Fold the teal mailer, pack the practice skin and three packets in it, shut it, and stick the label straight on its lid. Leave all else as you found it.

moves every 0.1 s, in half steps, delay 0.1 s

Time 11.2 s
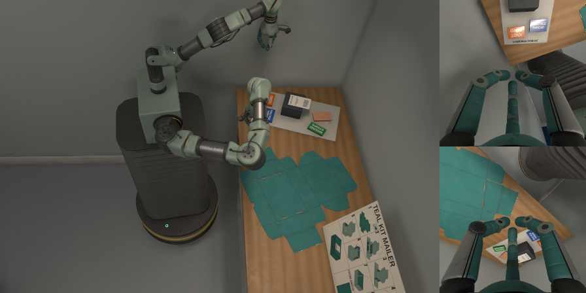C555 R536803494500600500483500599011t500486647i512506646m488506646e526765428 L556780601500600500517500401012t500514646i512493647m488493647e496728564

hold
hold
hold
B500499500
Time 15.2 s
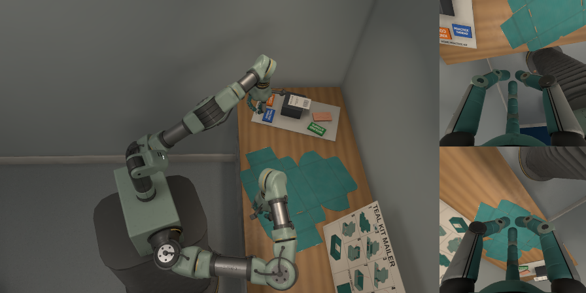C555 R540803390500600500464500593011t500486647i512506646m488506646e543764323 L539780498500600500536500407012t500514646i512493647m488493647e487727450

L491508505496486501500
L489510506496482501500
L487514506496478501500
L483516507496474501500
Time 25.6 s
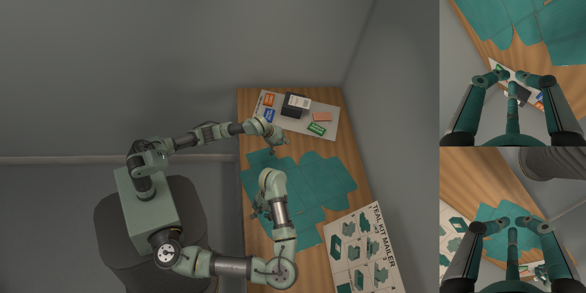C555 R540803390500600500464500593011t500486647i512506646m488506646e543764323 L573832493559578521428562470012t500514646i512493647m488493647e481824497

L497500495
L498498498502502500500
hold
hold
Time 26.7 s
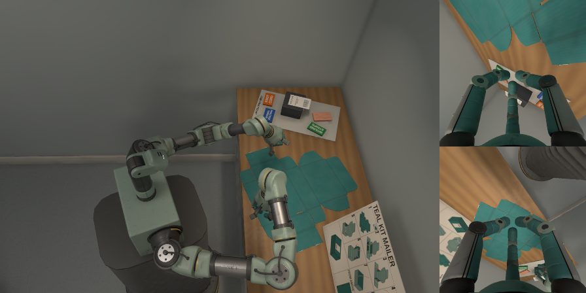C555 R540803390500600501464499593011t500486647i512506646m488506646e543765323 L573832492558579522426562472012t500514646i512493647m488493647e482824496

R494508511507488505500e502510498
R492510513511484508500e503514496
R489514517513480508500e503518494
R487514520517476511500e503522492
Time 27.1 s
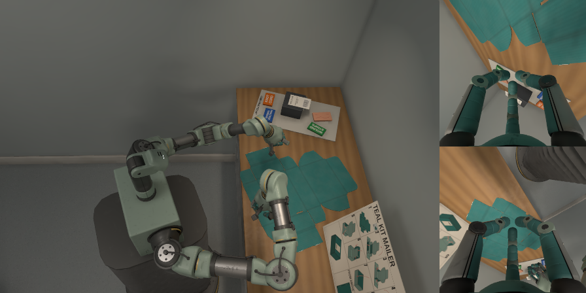C555 R539805392496600505457494590011t500486647i512506646m488506646e543766322 L573832492558579522426562472012t500514646i512493647m488493647e482824496

R484516524520472513500e505528497
R483518528524470514500e504530490
R481518533528468515500e504532490
R478516537532468515500e504538490
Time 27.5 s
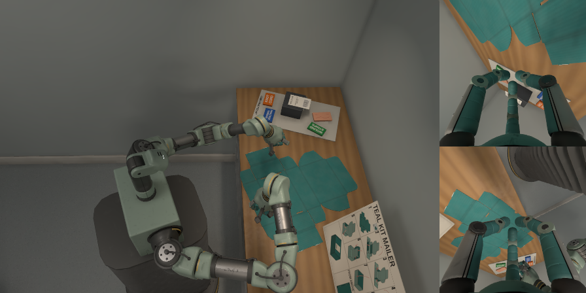C555 R537808397487598515444480580011t500486647i512506646m488506646e544770321 L573832492558579522426562472012t500514646i512493647m488493647e482824496

R473512540538466516500e504544490
R473510544542466519500e502544486
R472504546548468518500e501546484
R472498550552472518500e499546482
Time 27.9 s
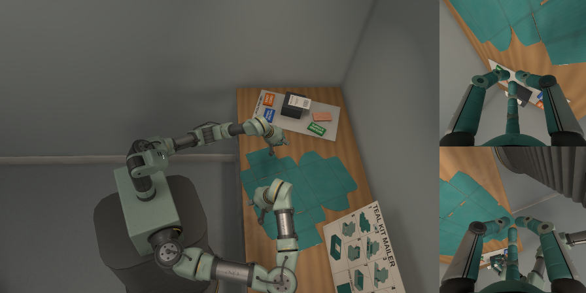C555 R533810404473591531433459561011t500486646i512506646m488506646e544776319 L573832492558579522426562472012t500514646i512493647m488493647e482824496

R474490551558474517500e497550479
R475484553562478518500e497552479
R484474552566484517500e495552481
R492466551568492517500e493554481
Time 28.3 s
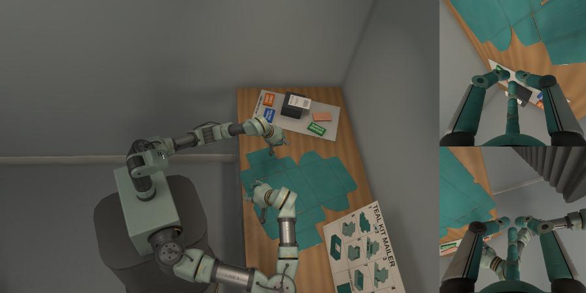C555 R528808414458573554431436533011t500486646i512506646m488506646e544784315 L573832492558579522426562472012t500514646i512493647m488493647e482824496

R502458551570500515500e491558480
R515450549571508513500e489556478
R531444545571516513500e489556482
R548440540569526513500e487552480
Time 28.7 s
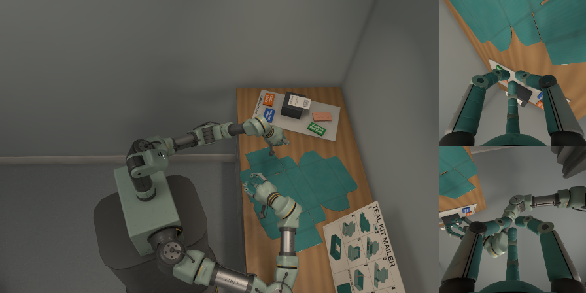C555 R529801423453543577437423504011t500486646i512506646m488507646e542793311 L573832492558579522426562472012t500514646i512493647m488493647e482824496

R567436535567534513500e488550486
R584436530561542514500e488544486
R601436524556550517500e490546496
R615438518549556520500e492544501
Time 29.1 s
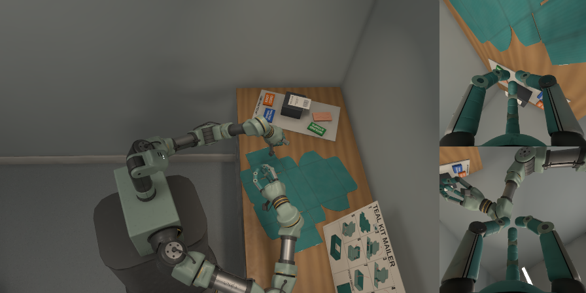C555 R541789429467507594442420486011t500486646i512507646m488507646e540800308 L573832492558579522426562472012t500514646i512493647m488493647e482824496

R628448510545560523500e494542509
R637456503538562526500e498536514
R644468497531564531500
R648480489525566536500
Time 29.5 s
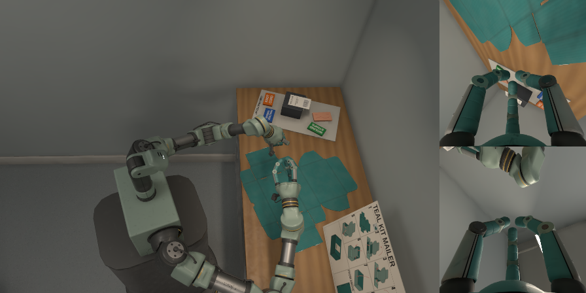C555 R564780431502480598448416484011t500486646i512507646m488507646e539806308 L573832492558579522426562472012t500514646i512493647m488493647e482824496

R647494483520566540500
R641508478516564541500e504528537
R634522475512562542500e505530543
R624538473505558545500e507528548
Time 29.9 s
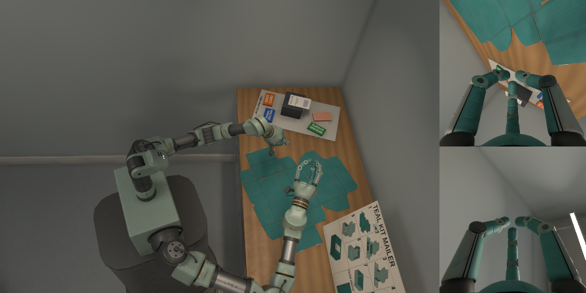C555 R590780428542475587463407491011t500486646i512507646m488507646e540810312 L573832492558579522426562472012t500514646i512493647m488493647e482824496

R612550473501554547500e508522550
R597558473496550548500e508518550
R583564477492546549500e508518554
R566570478488542551500e509512556
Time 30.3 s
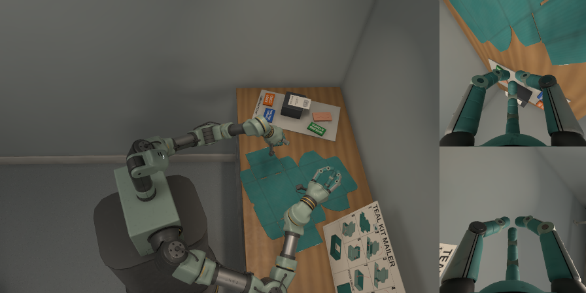C555 R610789423571490570488401498011t500486646i512507646m488507646e540814319 L573832492558579522426562472012t500514646i512493647m488493647e482824496

R547574483486536550500e507512556
R533576485482530550500e507508556
R518576489480524548500e506508554
R506576491479518545500e504508551
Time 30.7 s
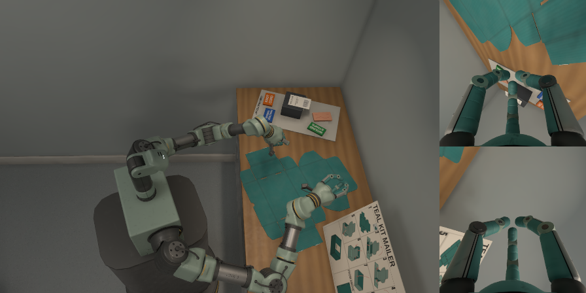C555 R620803419583518553517402506011t500486646i512507646m488507646e542816327 L573832492558579522426562472012t500514646i512493647m488493647e482824496

R495574493477514543500e502508549
R485570496477508541500e503504545
R478566497475504541500e501504543
R472560498476500537500e502504541
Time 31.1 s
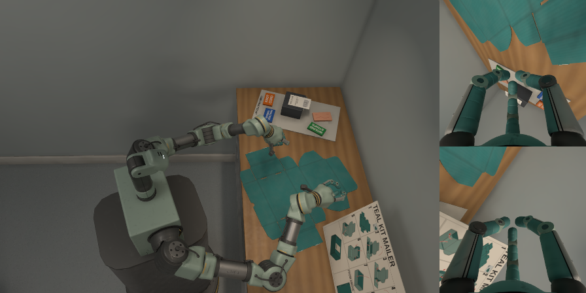C555 R619816418578544543541410517011t500486646i512507646m488507646e542818334 L573832492558579522426562472012t500514646i512493647m488493647e482824496

R470554499478498535500e500504538
R468548499479496531500e499504534
R468542499481494527500e499504532
R468536499482492523500e500502528
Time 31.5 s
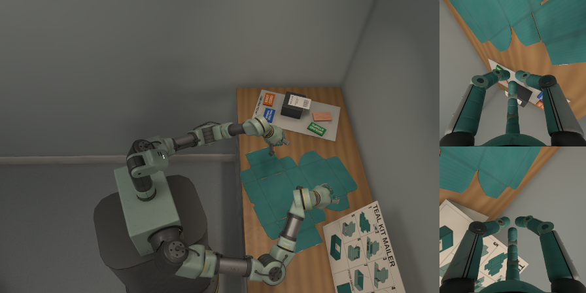C555 R614827418567564538557423528011t500486646i512507646m488507646e542818340 L573832493558579522426562472012t500514646i512493647m488493647e482824496

R470530499485490520500e498506526
R472522498487490518500e499502522
R476518498490492515500e499502520
R480514499490494513500e499500518
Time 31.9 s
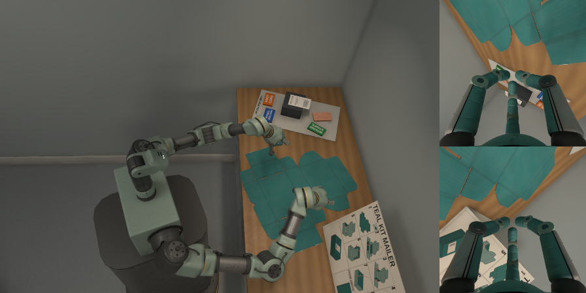C555 R609832417557574535564433538011t500486646i512507646m488507646e541820343 L573832493558579522426562472012t500514646i512493647m488493647e482824496

R484510499493494509500
R488504500
R492500499497498504500
hold
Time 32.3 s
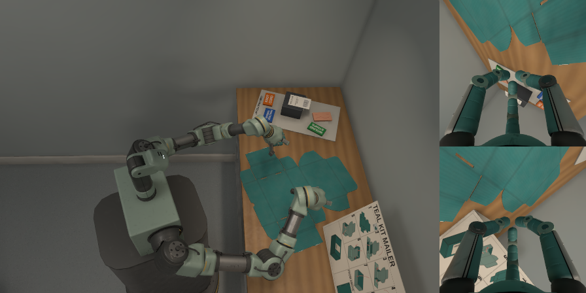C555 R607835417552578533566438542011t500486646i512507646m488507646e541820345 L573832493558579522426562472012t500514646i512493647m488493647e482824496

hold
hold
R520530503 L500532510
R543562507 L502568523
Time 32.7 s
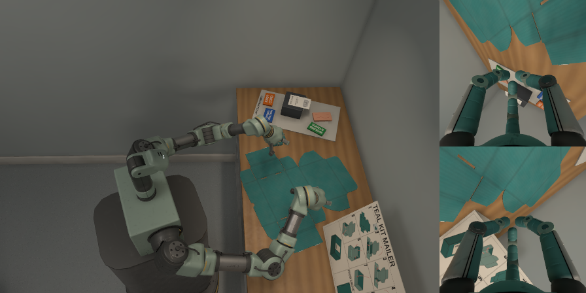C555 R607835417552579533567439543011t500486646i512507646m488507646e541819345 L573832493558579522426562472012t500514646i512493647m488493647e482824496

R563590510 L505600533
R569596511500500498500 L505606535
R569598509 L505608535500500500500
R564594508 L503602533
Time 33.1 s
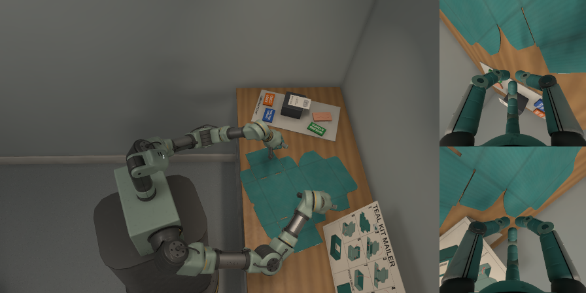C555 R617849419551579533567439543011t500486646i512507646m488507646e540822349 L574848498557579522426561472012t500514646i512493647m488493647e478830497

R544576503 L502582523
R522556501 L500560512
R504542499 L498542502
R498534498 L496534497
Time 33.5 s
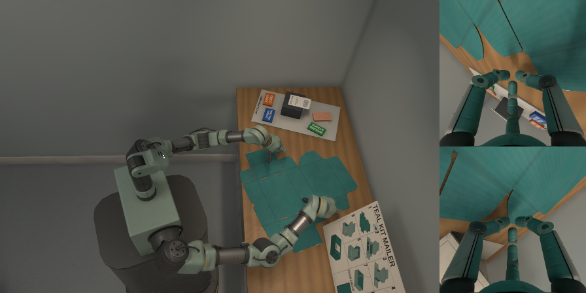C555 R625862420552579533566439543011t500486646i512507646m488507646e539822356 L575862502557579521426561472012t500514646i512493647m488493647e474835496

R496524497 L497522495
hold
hold
L498500500
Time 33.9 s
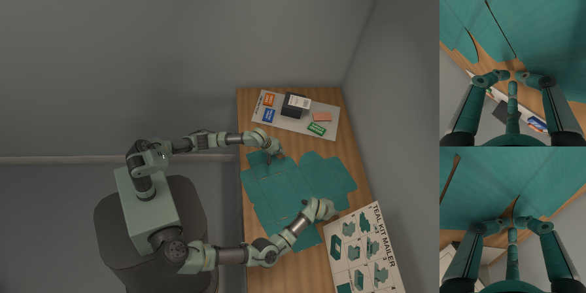C555 R625866420552579533566438542011t500487646i512507646m488507646e538824357 L575866501558579522426562472011t500513646i512493647m488493647e473837496

Lt500502501
hold
R492496497t500498501 L492496497
R481492493 L479492493
R471490489500502500500t500497501 L471492489t500503502
R468492487500504500500t500497501 L473492492500504500500
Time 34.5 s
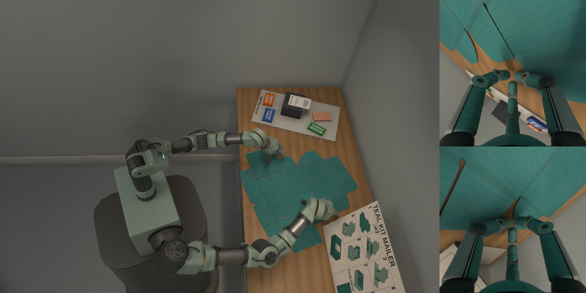C555 R623866420552579533566438543011t500487646i512507646m488507646e538824356 L573866501558579521426561472011t500513646i512493647m488493647e472838496

R464494486500506500500t500499500 L480494497500506500500t500503501
R461496488500508500500 L484496499500508500500t500502500
R454498485500510500500 L482496501500510500500
R444496483500512500500t500500501 L478496501500512500500
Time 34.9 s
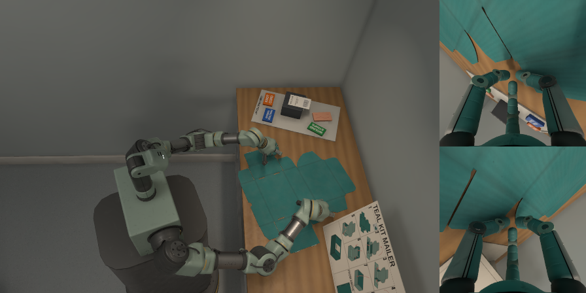C555 R618866418553579531568438540011t500486646i512507646m488507646e537829351 L570866500558579520425561475012t500514647i512493647m488493647e469839498

R432498479500514500500 L473496502500514500500
R421496477500516500500 L470498499500516500500
R413498476500518500500e473542465 L467498501500518500500t500500501
R407498473500520500500 L466498499500518500500
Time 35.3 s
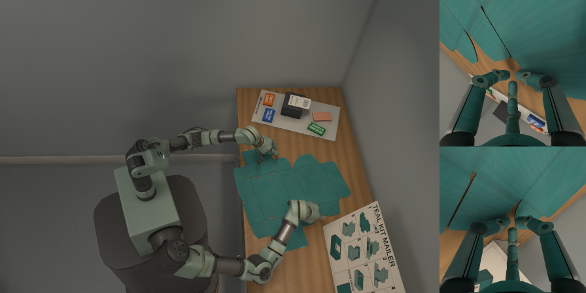C555 R607866414556579527571438534011t500486647i512507646m488507646e533836345 L566866500560579515423561481012t500514647i512493647m488493647e465839501

R405498473500520500500 L466498499500520500500
R405498475500520500500t500499500 L464498496500520500500t500501500
R409496475500518500500 L466498497500518500500
R416496479500516500500 L468496495500516500500
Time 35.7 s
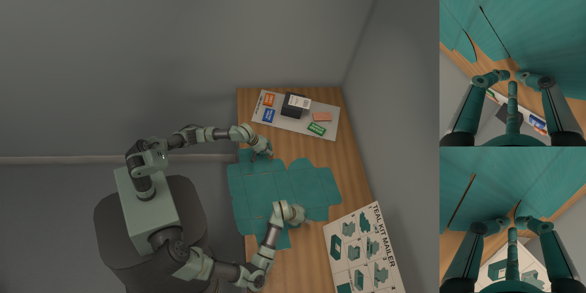C555 R591866410559578520574438526011t500487647i512507646m488507646e528843339 L561866500561579508422561490012t500513647i512493647m488493647e459840505

R428498483500514500500 L472496496500514500500
R437498486500512502500 L477498494498512500500
R449500488500510502500t500499500 L483498495500510500500
R457498491500508500500 L485498496500510500500
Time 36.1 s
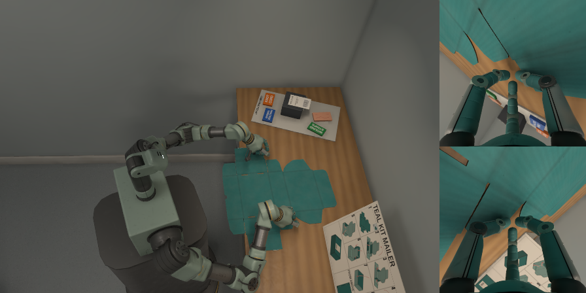C555 R579865407560578516576438520011t500487646i512507646m488507646e522850339 L556866499561579503421561496012t500514647i512493647m488493647e454840508

R469498493500506500500
Rt500498501e495504503
Rt500498501 L496496497
R496498497
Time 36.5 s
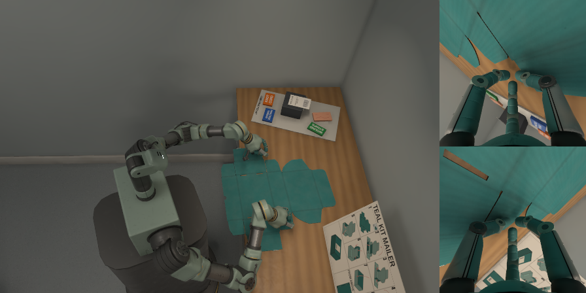C555 R575865406560579514577438517011t500487646i512507646m488507646e519853339 L555866499561579501421561499012t500514646i512493647m488493647e452839509

hold
Rt500497501
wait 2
Lt500502500
hold
Rt500497502 L499496496
Lt500501501
Rt500496502
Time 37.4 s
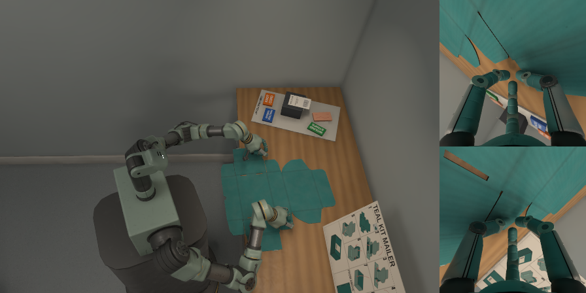C555 R574865406560579514577438517011t500487646i512507646m488507646e519853339 L555865499561579501421561499013t500515646i512493647m488493647e452839510

Lt500500501
L500498498
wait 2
R496482477500496500500
R491466452500492500500t500495502
R484464421500486500500t500497501 L498496498
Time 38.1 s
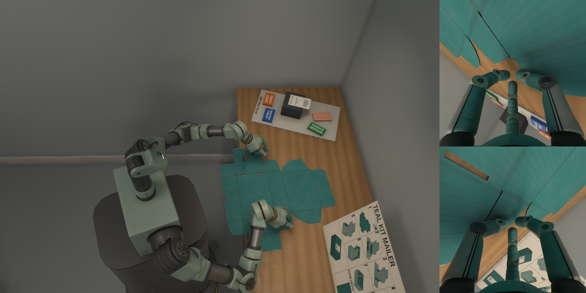C555 R574865405560579514577438518012t500486647i512507646m488507646e519853339 L555866499561579501421561499012t500514647i512493647m488493647e452839509

R480476408500482500500t500502499
R483498426 Lt500500499
R488516460500492500500t500503499
R492526487
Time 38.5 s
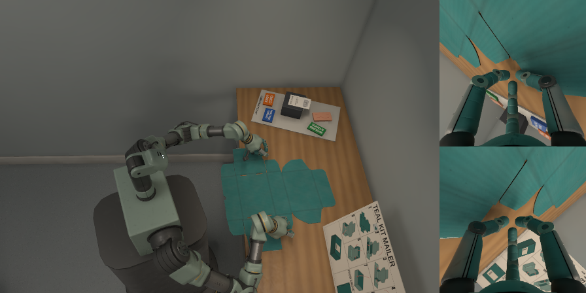C555 R572861392559579519575438524012t500484647i512507646m488507646e518852325 L555865499561579501421561499012t500515647i512493647m488493647e452839509

R492528497 L498498500500498500500
R482518497 L498498500500488500500
R470508495 L496498497500480500500
R460498494500504500500 L497498495
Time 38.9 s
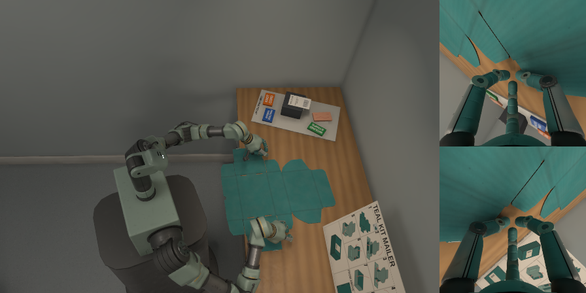C555 R570866391558579520575438525011t500486647i512507646m488507646e515853321 L555865499561579502421561497012t500514646i512493647m488493647e452839509

R457498491500508500500 L497498493500494500500
R453498493500510500500 L499498494500506500500
R451498492500512500500 L499498494500512500500
R451498492500512500500 L499498496500514500500t500500501
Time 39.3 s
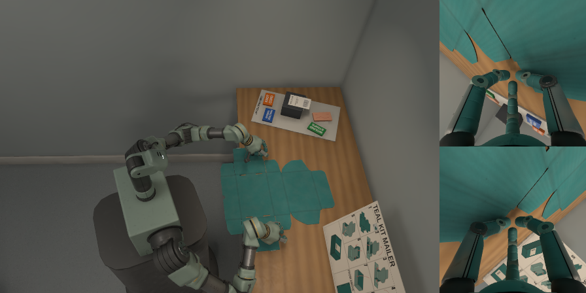C555 R564866390559579518575438523010t500488646i512507646m488507646e512856322 L555866498561579505421561493012t500514646i512493647m488493647e453840508

R455498493500512500500t500497500 L499498496500512500500
R469498493t500497500
Rt500497501
hold
